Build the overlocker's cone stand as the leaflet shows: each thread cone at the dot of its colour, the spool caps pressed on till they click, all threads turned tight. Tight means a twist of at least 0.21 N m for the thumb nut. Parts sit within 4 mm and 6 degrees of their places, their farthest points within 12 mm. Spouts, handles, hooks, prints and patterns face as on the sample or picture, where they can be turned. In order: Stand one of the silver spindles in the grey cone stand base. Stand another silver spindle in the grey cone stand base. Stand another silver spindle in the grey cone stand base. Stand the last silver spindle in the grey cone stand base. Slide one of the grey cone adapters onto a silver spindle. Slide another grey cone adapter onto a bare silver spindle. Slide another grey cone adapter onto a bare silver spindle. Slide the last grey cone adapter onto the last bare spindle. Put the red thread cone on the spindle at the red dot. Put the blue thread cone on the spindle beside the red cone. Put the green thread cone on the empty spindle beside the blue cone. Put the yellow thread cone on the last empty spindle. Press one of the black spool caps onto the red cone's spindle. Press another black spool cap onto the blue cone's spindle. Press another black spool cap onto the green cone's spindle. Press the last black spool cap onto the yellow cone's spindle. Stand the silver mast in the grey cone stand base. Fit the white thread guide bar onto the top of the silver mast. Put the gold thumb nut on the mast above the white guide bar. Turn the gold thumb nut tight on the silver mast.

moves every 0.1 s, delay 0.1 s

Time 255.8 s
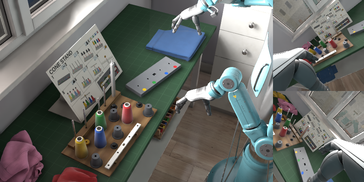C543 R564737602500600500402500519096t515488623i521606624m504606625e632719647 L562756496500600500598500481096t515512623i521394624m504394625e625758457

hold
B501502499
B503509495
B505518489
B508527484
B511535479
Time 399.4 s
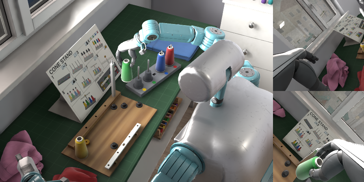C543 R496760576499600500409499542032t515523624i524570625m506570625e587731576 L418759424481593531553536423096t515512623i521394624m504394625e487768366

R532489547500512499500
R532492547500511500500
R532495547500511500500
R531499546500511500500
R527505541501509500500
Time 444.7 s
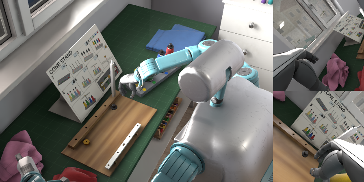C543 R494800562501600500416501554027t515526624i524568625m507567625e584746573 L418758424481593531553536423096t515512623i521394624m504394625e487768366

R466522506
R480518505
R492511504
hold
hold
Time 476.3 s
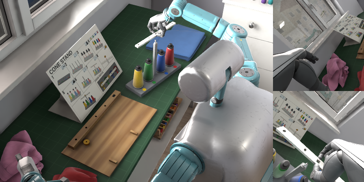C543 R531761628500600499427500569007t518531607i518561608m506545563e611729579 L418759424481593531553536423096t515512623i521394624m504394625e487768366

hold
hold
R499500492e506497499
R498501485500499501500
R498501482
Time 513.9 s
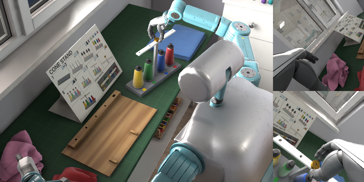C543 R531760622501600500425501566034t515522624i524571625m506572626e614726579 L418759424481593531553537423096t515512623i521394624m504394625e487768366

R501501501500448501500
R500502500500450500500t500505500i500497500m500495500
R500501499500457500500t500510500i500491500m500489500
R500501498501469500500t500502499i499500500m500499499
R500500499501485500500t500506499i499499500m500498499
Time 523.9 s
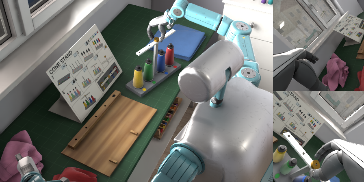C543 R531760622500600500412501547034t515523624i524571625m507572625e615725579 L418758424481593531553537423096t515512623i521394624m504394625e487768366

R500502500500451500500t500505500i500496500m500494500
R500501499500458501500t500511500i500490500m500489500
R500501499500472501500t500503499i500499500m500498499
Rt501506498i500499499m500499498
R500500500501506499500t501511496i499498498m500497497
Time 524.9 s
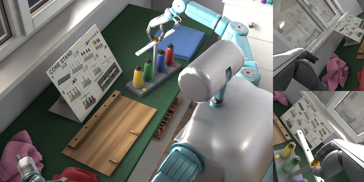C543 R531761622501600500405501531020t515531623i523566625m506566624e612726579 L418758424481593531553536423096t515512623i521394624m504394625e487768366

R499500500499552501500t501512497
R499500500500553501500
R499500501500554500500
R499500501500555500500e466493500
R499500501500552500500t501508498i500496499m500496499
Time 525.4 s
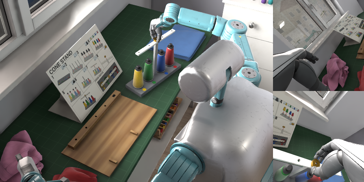C543 R530761622500600499468501595020t514530624i523565625m506565624e610724579 L418759424481593531553536423096t515512623i521394624m504394625e487768366

R499500501500544500500t500501500i500499500m500499500
R499500500500532500500t500499500i500501500m500501500
R500500500500516500500t500499500i500502500m500501500
R500500500500505499500t501499500i500503500m500502500
Rt501498500i500503500m500503500
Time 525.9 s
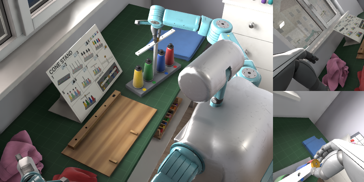C543 R530761622500600500524500597024t514528624i524567625m506567625e595722578 L418759424481593531553536423096t515512623i521394624m504394625e487768366

R500500500500500500500t501497500i500503500
hold
R500500500500499500500t500497500m500501500
R500500500500489500500t500497500i500501500m500501500
R500500500500476500500
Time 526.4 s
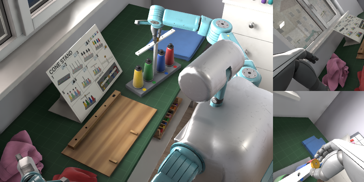C543 R530761622500600500523500597031t515525624i524570625m506570625e594722578 L418759424481593531553536423096t515512623i521394624m504394625e487768366

R501499500500463500500m500501500
R500499500500452500500e540501502
R500499500500447500500
R501499500499446501500
R501499500499447501500
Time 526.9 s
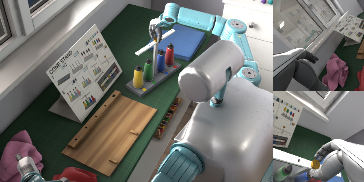C543 R530761622501600500450501586033t515523624i524571625m506571625e610723579 L418759424481593531553536423096t515512623i521394624m504394625e487768366

R500499501500448501500
R500500501500450501500
R500501500500450501500
R500501500500453500500t501504500i500496500m500495500
R499502500501459500500t501510500i500490500m500490500
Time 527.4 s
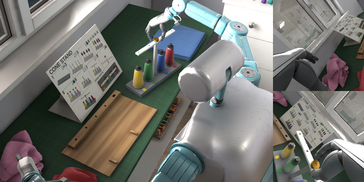C543 R530761622500600499401500514033t515523624i524571625m506571625e611726579 L418758424481593531553536423096t515512623i521394624m504394625e487768366

R499501499501471501500t501503500i500499500m500499500
Rt500499500i500499500m500499500
R501500500500503499500i500496500e504497500
R500500501500519499500t500504499i500496499m500496499e523497500
R500500501500532499500t501511498i499495499m500494498
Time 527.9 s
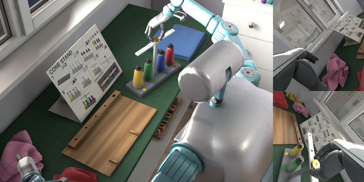C543 R530761622500600500401500487024t515526624i524564626m506566625e601726579 L418759424481593531553536423096t515512623i521394624m504394625e487768366

R501501500500543500500t501517496i499494498m500492497
R500500500500549500500t502515496
R500500499500551501500i499492498
R499500500500552501500
R499500500500553500500
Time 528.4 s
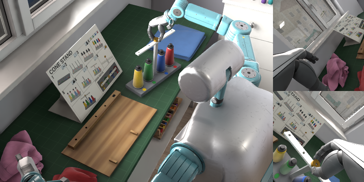C543 R530761622500600500421501562020t515530624i524563625m507565625e615724579 L418759424481593531553536423096t515512623i521394624m504394625e487768366

R499500500500554500500e476493501
R499500500500555500500
R500500500500552500500t501509498i499496499m500495499
R500500500500544500500t500502500i500499500m500499500
R500500500500533500500t500499500i500501500m500501500
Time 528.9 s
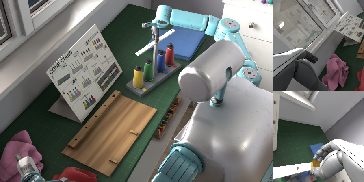C543 R530761622500600500502500600020t515529624i524563625m507565625e602722579 L418759424481593531553536423096t515512623i521394624m504394625e487768366

R500500500500518500500t500499500i500501500m500501500
R500500500500507499500t501498500i500502500m500502500
Rt501498500i500503500m500502500
R500500500500500500500t501495500i500507500m500504500
Ri499505500
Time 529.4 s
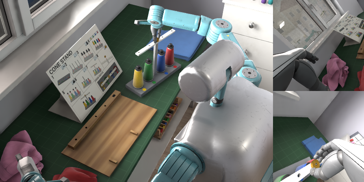C543 R530761622500600500525500597027t515526624i525567626m507568625e594722578 L418759424481593531553536423096t515512623i521394624m504394625e487768366

Rt500497500
R500501500500495500500e505498501
R500500500500483500500e518496502
R501499500500469500500
R501498500500457500500
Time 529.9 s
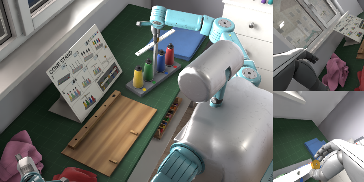C543 R530761622500600500509500600034t515522624i524571626m507571625e597721578 L418759424481593531553536423096t515512623i521394624m504394625e487768366

R501499500499449500500
R500499500499446500500
R500499500500446501500
R500500500500448501500
R500500500500450501500
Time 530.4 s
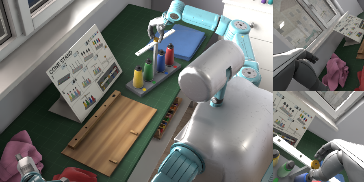C543 R530760622501600500427501569034t515522624i524571626m507571625e613724579 L418759424481593531553537423096t515512623i521394624m504394625e487768366

R500501500500450501500
R500501500500450501500t500503500i500497500m500497500e477502501
R500501500500456501500t500508500i500492500m500492500
R499501500501464500500t500511500i500494500m500495500
R499501499501479500500t500504500i500494500m500494500
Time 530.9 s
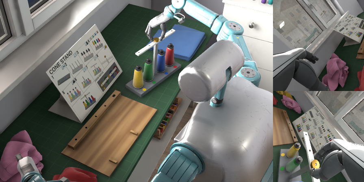C543 R530761622499600499400499493024t515527624i524566626m507566626e607725579 L418759424481593531553536423096t515512623i521394624m504394625e487768366

R500501500500494500500i500498499m500498499
R501501501500512499500t500506498i499496499m499495498
R501501501500526499500t501513496i499495498m499493497
R501500500500538500500
R500500500500546500500t501510497e531494499
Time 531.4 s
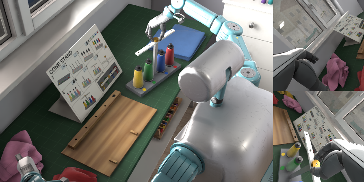C543 R530761622501600500400501505019t515529624i523563625m506565625e606726579 L418759424481593531553536423096t515512623i521394624m504394625e487768366

R500500500500550500500t501512497i499495499
R499500500500551501500t501513496m500492497
R499500500500553501500
R499500500500554500500
R499500500500554500500i500494498
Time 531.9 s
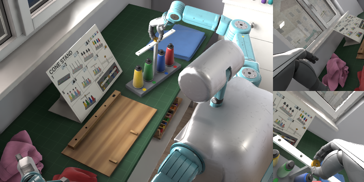C543 R530761622500600500441500581019t515530624i523563625m506565625e614723579 L418758424481593531553536423096t515512623i521394624m504394625e487768366

R500500501500554500500t501512497i500495498m500493497e464491499
R500500501500549500500t500505499i500498500m500497499
R500499500500540500500t500499500i499501500m500501500
R500500500500526500500i499502500
Rt500499500i499502500m500501500
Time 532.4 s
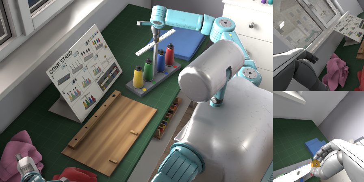C543 R530761622500600500519500598022t514528624i524563625m506566626e597720578 L418759424481593531553536423096t515512623i521394624m504394625e487768366

Rt501498500i500503500m500502500
Rt501496500i500504500m500504500
Rt501495500i500506500m500504500
hold
R500500500500495500500t500498500i501503500
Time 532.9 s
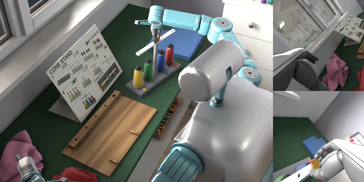C543 R530761622500600500524500597031t515523624i523569625m506570626e595720578 L418759424481593531553536423096t515512623i521394624m504394625e487768366

R500499500500484500500
R500499500500470500500
R501499499500457500500
R501499499500449500500
R501499500500446500500e534503500
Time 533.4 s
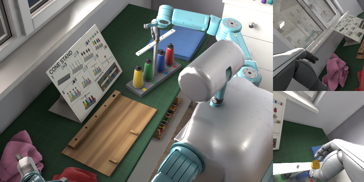C543 R530761622500600500477500597034t515522624i524571625m507571626e604722579 L418759424481593531553536423096t515512623i521394624m504394625e487768366

R500499500499446501500
R500499500499448501500
R500499501500449501500
R501501501500450501500
R500501500500451501500t500502500i500498500m500497499
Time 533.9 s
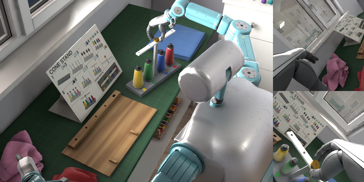C543 R530761622500600499408501539034t515522624i524571625m507571626e614724579 L418758424481593531553537423096t515512623i521394624m504394625e487768366

R500501499500456500500t500508500i500493500m500491499
R499501499501463500500t500506500i500494500m500498500
R500501499501479500500i499499500m500498500
R500501500500495500500t500508498i499498499m500497499
R501501501500512500500t501513496i499496498m500493497e515498501
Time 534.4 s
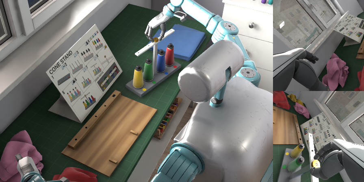C543 R530761622500600500402500481024t515528624i524566625m507567625e601725579 L418759424481593531553536423096t515512623i521394624m504394625e487768366

R500501501500525500500
R501500500500537499500t501512497i500494499m499491497
R500500500500545500500t501507499i500497500m499493498
R500500500500548500500t501508498m499492498
R499500500500549500500t501511497i499497499
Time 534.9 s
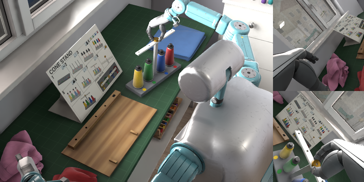C543 R530761622500600500407500537020t515530624i524564625m506566625e613724579 L418759424481593531553536423096t515512623i521394624m504394625e487768366

R499500500500551500500t501513496i499496499m500492497
R499500501500553501500i499495499m500491497e485493501
R499500501500554501500
R499500501500554500500
R500500501500550500500t501507498i500498499m500495498e461493498
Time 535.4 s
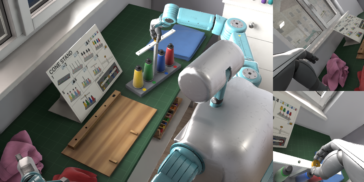C543 R530761622500600499472501596019t515530624i523563625m506565625e609722579 L418759424481593531553536423096t515512623i521394624m504394625e487768366

R500500500500542500500t501500500i500501500m500500499
R500500500500529500500t500499500m500501500
Rt500499500i500502500m500502500
Rt500498500i500503500m500502500
R500500500500500500500t500497500i500503500m500503500
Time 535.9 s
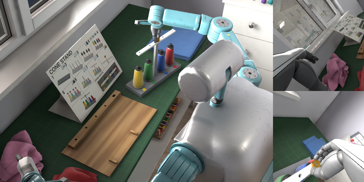C543 R530761622500600500524500597023t515528624i523565625m507568625e595720578 L418759424481593531553536423096t515512623i521394624m504394625e487768366

Rt500496500i500503500
Ri500503500m500502500
R500500500500491500500t500497500i500503500
R500499500500478500500m500501500
R501499500500464500500i500502501
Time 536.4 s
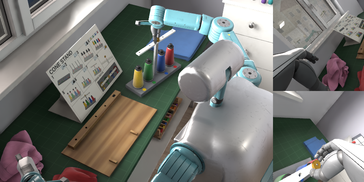C543 R530761622500600500516500599031t514524624i523569625m507570625e596720578 L418759424481593531553536423096t515512623i521394624m504394625e487768366

R501499499500453500500t501499501
R501499499500447500500e541503500
R501499500500445500500
R501499500500446501500
R501500500499449501500
